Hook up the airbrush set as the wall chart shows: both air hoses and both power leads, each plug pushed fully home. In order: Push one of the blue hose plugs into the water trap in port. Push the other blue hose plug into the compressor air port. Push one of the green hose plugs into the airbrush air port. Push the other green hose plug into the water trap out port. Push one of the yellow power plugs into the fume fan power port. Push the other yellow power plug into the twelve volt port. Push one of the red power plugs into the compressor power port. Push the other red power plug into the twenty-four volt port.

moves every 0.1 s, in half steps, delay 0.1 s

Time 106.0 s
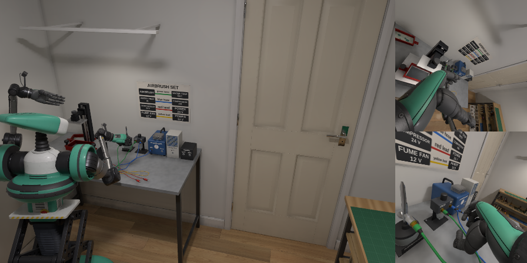C525 R376747716524588542594469512013t517527607i517567608m506543574r490541563l478540558e370754626 L295638660596516476485458411096t515512623i521394624m504394625r487393622l472396602e223703646

R482506464492464505500r500500502
R480506464494462505500r500500502
R480506464494462505500
R480506464495462507500e530516459
R481506466495462507500
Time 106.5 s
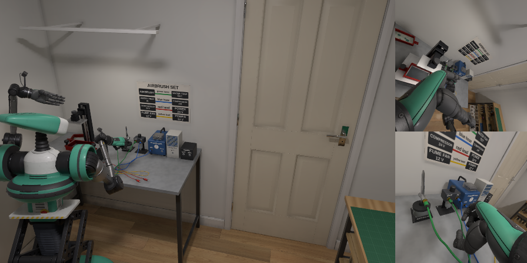C525 R370749706505591542586475544013t517527607i517567608m506543574r490540565l478539559e376761615 L295638660596516476485458411096t515512623i521394624m504394625r487393622l472396602e223703646

R483506466494464505500
R483506467494464505500
R483506467494462505500
R481506468495462507500
R481506466495462507500
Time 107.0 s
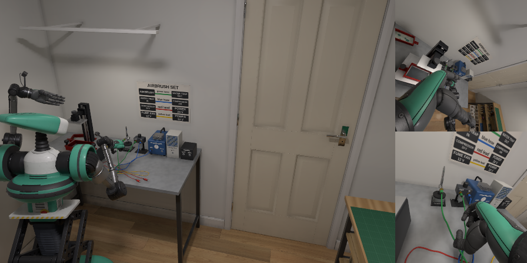C525 R364750697488592536567481572013t517527607i517567608m506543574r490541566l478539559e383764604 L295638660596516477485458411096t515512623i521394624m504394625r487393622l472396602e223703646

R481506466494462505500
R481508468494462505500
R481506468494462505500
R481506466495464507500
R479506466495464507500
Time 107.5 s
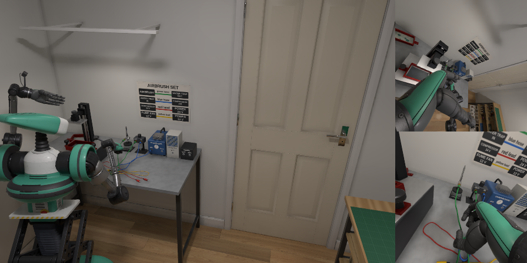C525 R358752688473593524540488591013t517527607i517567608m506543574r490541566l478539559e388766595 L295638660596516477485458411096t515512623i521394624m504394625r487393622l472396602e223703646

R479508466492462505500
R479506468494462505500
R479508468495462507500
R479510468495462507500
R479512466494462505500
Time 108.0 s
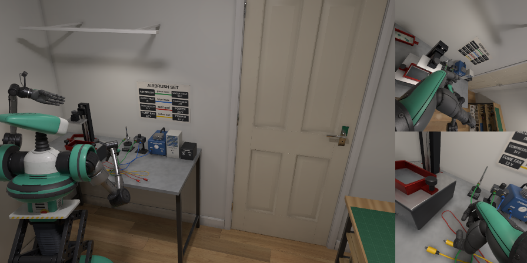C525 R352754679462592508508494600013t517527607i517567608m506543574r490541566l478539559e391765590 L295638660596516477485458411096t515512623i521394624m504394625r487393622l472396602e223703646

R477516468494462505500
R475528468492464505500
R473544470492464505500
R475556474494468505500
R482556482496478504500
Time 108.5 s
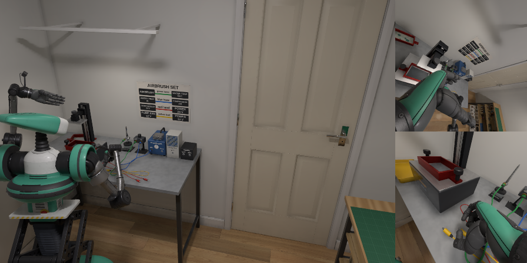C525 R345764669459590488472500596013t517527607i517567608m506543574r490541566l478539559e392765584 L295638660596516477485458411096t515512623i521394624m504394625r487393622l472396602e222703646

R489544491498488502500
R494522497
R498506498
hold
hold
R500500500
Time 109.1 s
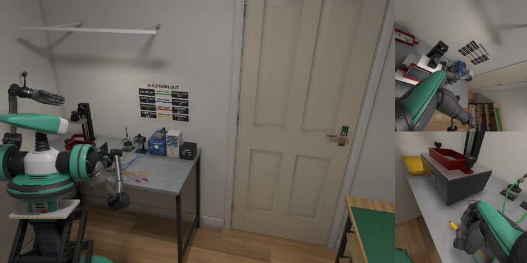C525 R343770668458590485467500594013t517527607i517567608m506543574r490541566l478539559e392766581 L295638660596516477485458411096t515512623i521394624m504394625r487393622l472396602e222703646

R496504500
R494506499
R492508497
R492508497
R494508497
R494508499502502500500
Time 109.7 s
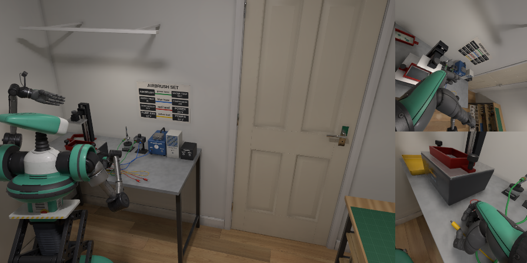C525 R342771668459590485467500594013t517527607i517567608m506543574r490541566l478539559e391766580 L295638660596516477485458411096t515512623i521394624m504394625r487393622l472396602e222703646

R494508499
R492508497
R494508497
R494508499
R496510498
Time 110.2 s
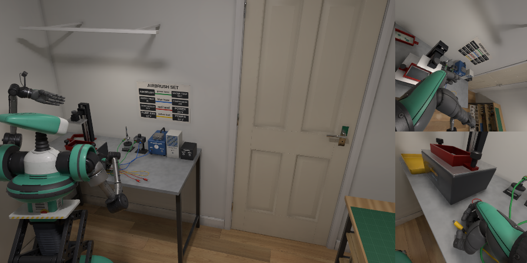C525 R340774667458590486468500595013t517527607i517567608m506543574r490541566l478539559e390767578 L295638660596516477485458411096t515512623i521394624m504394625r487393622l472396602e223703646

R496510498
R498510498
R500510500
R500500500
Rr500500501
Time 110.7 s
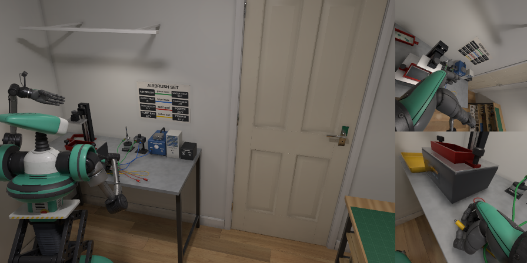C525 R339776667459590487468499595013t517527607i517567608m506543574r490540566l478539559e390767577 L295638659596516477485458411096t515512623i521394624m504394625r487393622l472396602e222703646

hold
hold
hold
hold
Rr500499500
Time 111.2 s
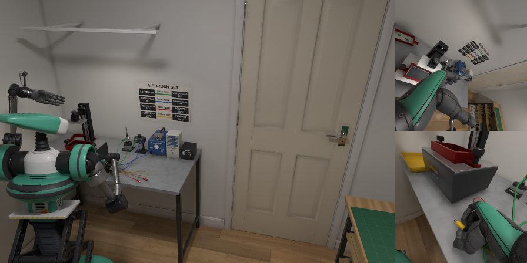C525 R339776667459590486468500595013t517527607i517567608m506543574r490540566l478539559e390767577 L295638660596516477485458411096t515512623i521394624m504394625r487393622l472396602e222703646

R500500498502500502500
R500500498509500505500
R500502498511500505500
R500506498
R500508498502500502500r499501500
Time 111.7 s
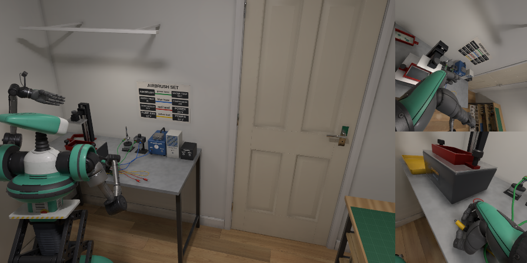C525 R339776667456590491468494594013t517527607i517567608m506543574r490540566l478539559e389767574 L295638659596516477485458411096t515512623i521394624m504394625r487393622l472396602e223703646

R500500500500500500500
hold
hold
Rr501500500
hold
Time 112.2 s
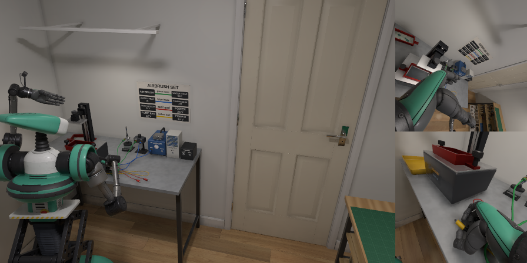C525 R339776667457590492468493594013t517527607i517567608m506543574r489540566l478539559e389767573 L295638660596516477485458411096t515512623i521394624m504394625r487393622l472396602e222703646

hold
R500500500500500502500
R500500500506500503500
R500500498511500505500
R500502498510500503500
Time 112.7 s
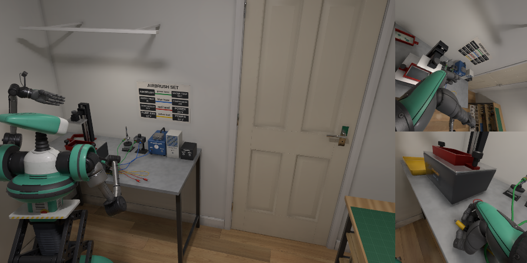C525 R339776667455589494468490594013t517527607i517567608m506543574r490540566l478539559e389767571 L295638660596516477485458411096t515512623i521394624m504394625r487393622l472396602e222703646

R500504500508500501500
R500508500
R500510500
R500500500t500499500
hold
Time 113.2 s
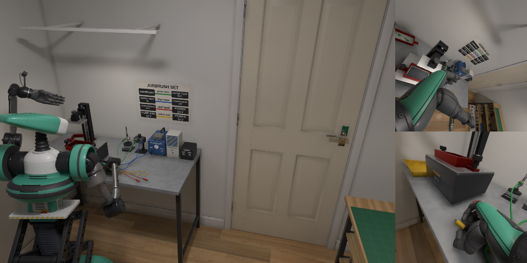C525 R339777667454589499468485594013t517527606i517567608m506543574r490540566l478539559e388767569 L295638659596516477485458411096t515512623i521394624m504394625r487393622l472396602e223703646

Rr499500500
hold
hold
hold
hold
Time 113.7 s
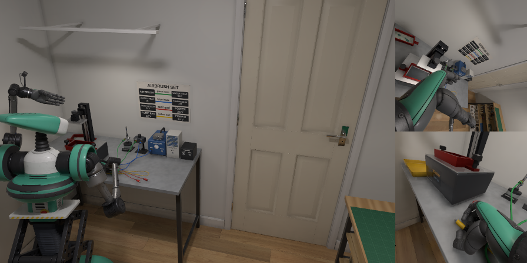C525 R339777667454589498468486594014t517527606i517567608m506543574r489540566l478539559e388767569 L295638659596516477485458411096t515512623i521394624m504394625r487393622l472396602e223703646

Rr501500500
Rt500504500i500496500
Rt500505500i500494500
hold
Rt500503500i501494500
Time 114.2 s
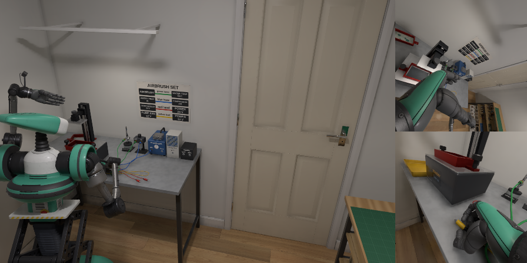C525 R339777667454589498468486594009t517529607i517564608m506543574r490540566l478539559e388767569 L295638659596516477485458411096t515512623i521394624m504394625r487393622l472396602e222703646

Ri501494500
Rt500502500i501494500
Rt500503500i500494499
Rt500501499i500497498
Rt501504497i501495496m500500498r500500497l501500498
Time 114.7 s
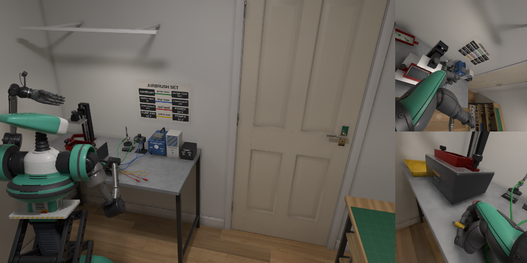C525 R339777667454589498468486594002t517533607i518557609m506543574r490540566l478539559e388767569 L295638659596516477485458411096t515512623i521394624m504394625r487393622l472396602e222703646

R498502500t501507495i502492494m500500497
Rt501508496m500500497r500500497l501500497
Rt501509496i502490495m500500497r500500497
Rm500500497r500500497l500500498
Rm500500497r500500497l500500498
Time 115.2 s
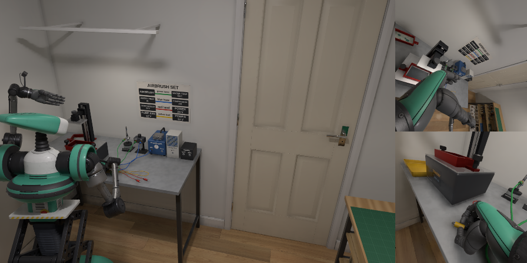C525 R339777667454589498468486594001t517534606i519556608m506543570r490540563l479539556e388767569 L295638659596516477485458411096t515512623i521394624m504394625r487393622l472396602e223703646

Rm500500497r500500497l500501498
hold
Rm500500497r500501497l500501498
hold
R504490500498504500500
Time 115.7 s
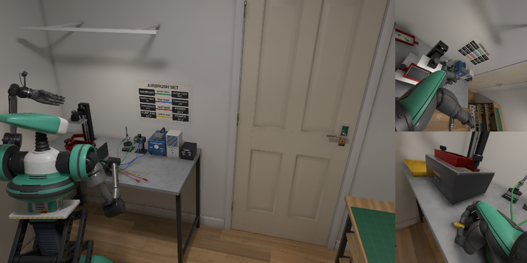C525 R339777667454589498468486594001t517534607i520556608m506543566r491540559l479540553e388767569 L295638659596516477485458411096t515512623i521394624m504394625r487393622l472396602e222703646

R512466499494510501500m500501498r499501499l500501498
R522446498490518501500t502508495i501492495r499501499
R534444497484526500500t501507496i500493496
R544454496480530498500i501492495m500501499r500501499
R548464495480532496500t501508495i501491494r500502499
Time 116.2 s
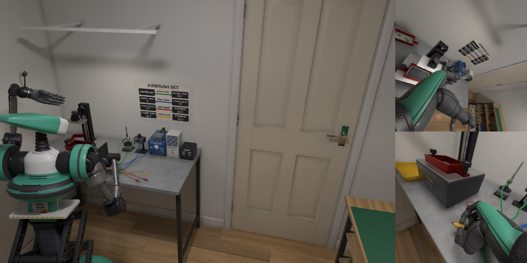C525 R344767666454589497483494598002t517534607i519556609m506544563r490542557l478542551e390767573 L295638659596516477485458411096t515512623i521394624m504394625r487393622l472396602e223702646

R548474495478532496500t502509495i502490494
R550480495478530498500
R550482497478530498500
R550486497478532496500
R552488499477532494500
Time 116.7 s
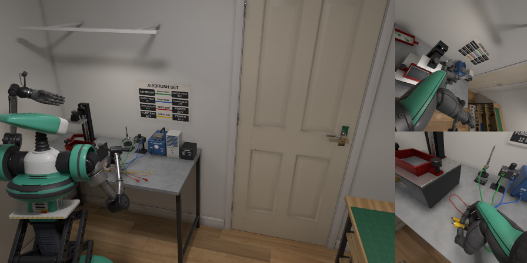C525 R356761665454589493508512599002t518534607i519556609m506545562r490543556l478542551e392766578 L295638660596516477485458411096t515512623i521394624m504394625r487393622l472396602e223703646

R554488501479532494500e531482525
R555490503481534494500e552466517
R555492505485534491500t501508496i501492496e567454510
R557492509487534489500t501505497i501494497e571446507
R557494513489534487500t501503498i501495498e567440506
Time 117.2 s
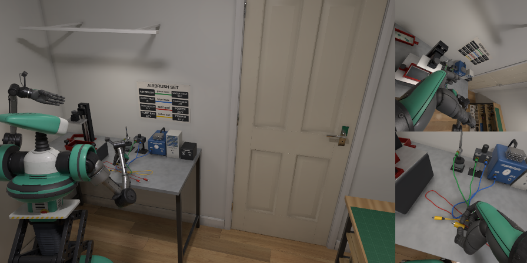C525 R370758666457590492539527588002t518534607i519556609m506545562r490543556l478542551e403759583 L295638660596516477485458411096t515512623i521394624m504394625r487393622l472396602e222703646

R556498515492534485500m500500501e563436504
R556500517494534482500i500495497l500500501e557438505
R556502521496534482500r500500501e537456512
R557500525500534482500e520470516
R557504525502534482500
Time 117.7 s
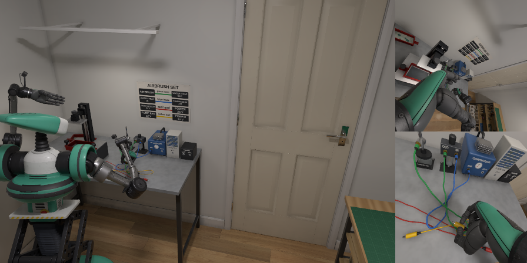C525 R386758670468595497567525570002t518534607i518556609m506545563r490543556l478542551e417744585 L295638659596516477485458411096t515512623i521394624m504394625r487393622l472396602e222703646

R563504524502534482500
R567506526505536485500
R571506527507536487500t500504498
R575506527509536487500
R579506527509536489500t500505497i501494496r500500499
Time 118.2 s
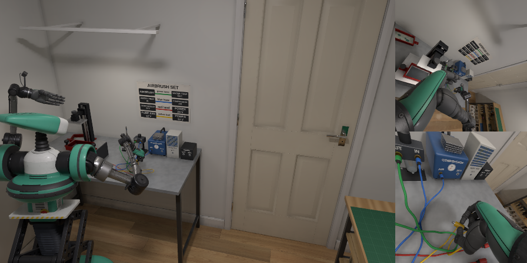C525 R403759677482598508588512545002t518534607i518556609m506545563r490543557l478542552e419741588 L295638660596516477485458411096t515512623i521394624m504394625r487393622l472396602e222703646

R581506526511536493500t500506497i501493496
R583508526514536495500t500507496i502492495m500500499e501498506
R585510526516536494500t500508496i502491495l500500499e501498508
R585508528516536494500t500509495i502490494e497500512
R585508530516536496500e494502521
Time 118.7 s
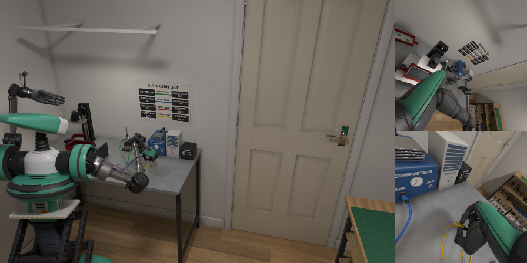C525 R428761685495597524599502512002t518534607i519556609m506545563r490543556l478542551e419741591 L295638660596516477485458411096t515512623i521394624m504394625r487393622l472396602e222703646

R586512534516536496500
R584516542516536496500
R581518552514534497500
R568518556512528497500
R543518550508520497500
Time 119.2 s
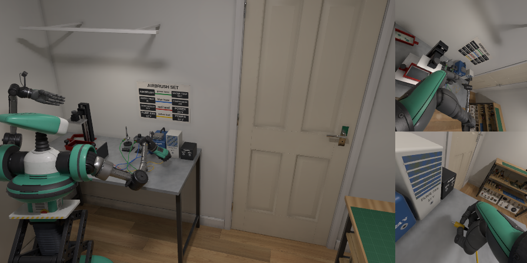C525 R448765695506594534599500483002t518534607i518556609m506545562r490543556l478542551e416741600 L296638659596516477485458411096t515512623i521394624m504394625r487393622l472396602e223702646

R522514538504512498500
hold
hold
R498500500t500507496i502491495
Rt500504497i501494496
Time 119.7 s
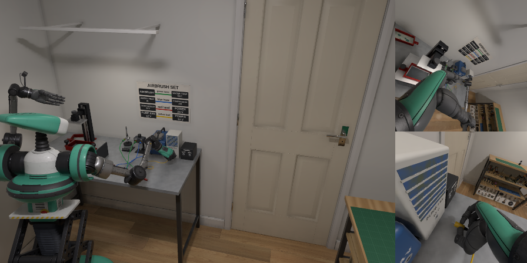C525 R455768702510593537596500473002t518534607i518556609m506545562r490543556l478542551e412741609 L295638660596516477485458411096t515512623i521394624m504394625r487393622l472396602e223702646

Rt500503498i501495497
Rm500500501l501500501
hold
hold
hold
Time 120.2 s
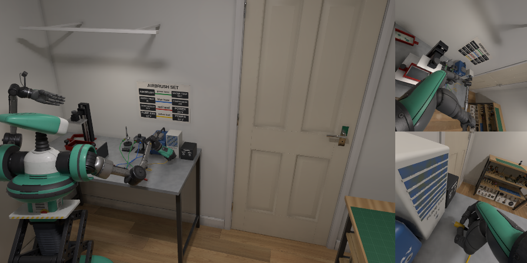C525 R455768703510592537596500473002t518534607i518556609m506545563r490543556l478542551e412741609 L295638660596516477485458411096t515512623i521394624m504394625r487393622l472396602e223703646

hold
R500498502
R503498506
R503498510
R501498512500498502500
R501496512
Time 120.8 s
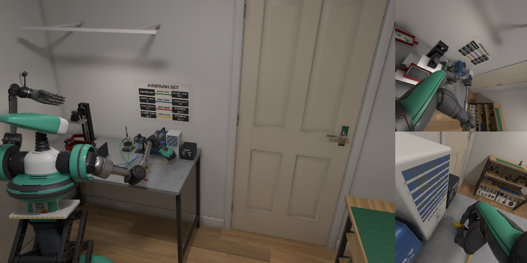C525 R455768704510592537596500473002t518534607i518556609m506545563r490543556l478542551e412740610 L296638660596516477485458411096t515512623i521394624m504394625r487393622l472396602e223703646

R501496510500498500500
R503496510
R503498510
R503498510500498500500
R503498510
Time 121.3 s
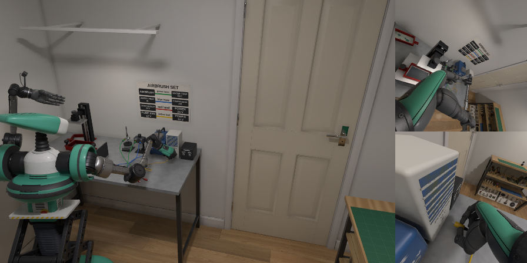C525 R456767707509593537597500475002t518534607i518556609m506545563r490543556l478542551e410739613 L295638660596516477485458411096t515512623i521394624m504394625r487393622l472396602e223703646

R501498512
R501498512
R501498510500498500500
R503498510
R503496510
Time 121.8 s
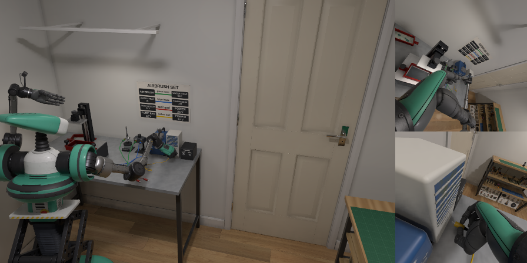C525 R456767709509593536597500476002t518534607i518556609m506545563r490543556l478542551e409738616 L295638660596516477485458411096t515512623i521394624m504394625r487393622l472396602e223703646

R503498510
R503500510
R503498512
R503498510
R503498510
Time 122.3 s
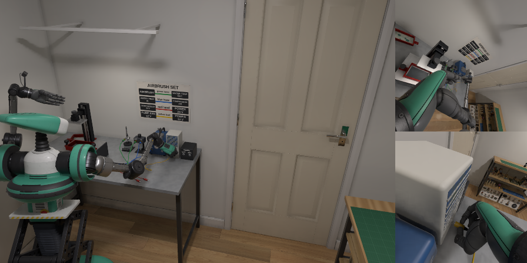C525 R457767712508593536597500476002t518534607i518556609m506545563r490543556l478542551e408737619 L295638660596516477485458411096t515512623i521394624m504394625r487393622l472396602e223703646

R503498508
Rt500504497i502493496
Rt500505497
Rt500506497i501492495
R500500502t500507496i501490494
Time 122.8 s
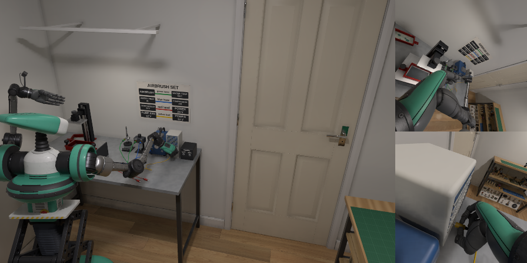C525 R458767713508593536597501476002t517534606i519557609m506545563r490543556l478542551e407736620 L295638659596516477485458411096t515512623i521394624m504394625r487393622l472396602e223703646

Rt501505497i501492495m500500499
Rt501504498l500500499
Rt501506497i502491495
R503500506t502510495i503487492m500500501l501500500
R503500510t502514492i503484489
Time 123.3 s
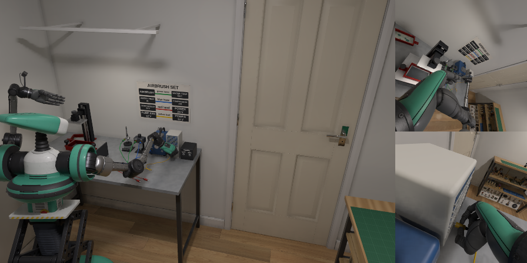C525 R458767714508593537597501476002t517534606i519557609m506545562r490543556l478542551e407736620 L295638659596516477485458411096t515512623i521394624m504394625r487393622l472396602e223703646

R501500514t503515491i504483488
R502498516
R504498518m500500499
R504498518t504514492l499500500
R504498516
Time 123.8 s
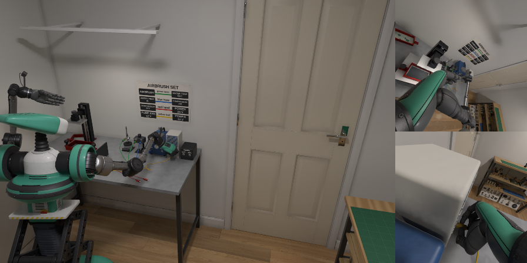C525 R458767715508593536597501476001t514535606i518557609m506545563r490543556l479542551e406734623 L295638659596516477485458411096t515512623i521394624m504394625r487393622l472396602e223703646

hold
hold
hold
R500498500t504512494i503486491
R499498494t502505498i501494497
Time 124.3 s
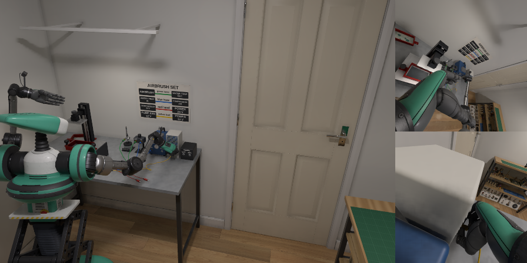C525 R458767717508593536597501476001t514535606i518556609m506545562r490543556l477542551e405734624 L295638659596516477485458411096t515512623i521394624m504394625r487393622l472396602e223702646

Rt499500500i500501500
R499498494t499499500
R494500476t499497501i500502500
R490504461t500497500i500502500
R493502469t500494499i499506499m500500501r500499501l500500501
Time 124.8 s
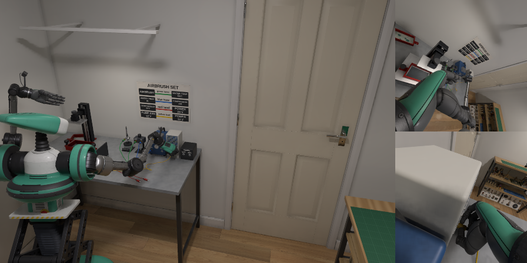C525 R458767715509593537597501476003t515533606i518558609m506545562r490543556l477542551e407735621 L295638660596516477485458411096t515512623i521394624m504394625r487393622l472396602e222703646

R497500488t501495500i499508499m500499505r500498503l501499504
Rt502498500i499506499m500498507l501499503
Rm500498508r500498506l501498505
Rt502501500m500500506r500499505l500500503
R498504502m500500504l500500503
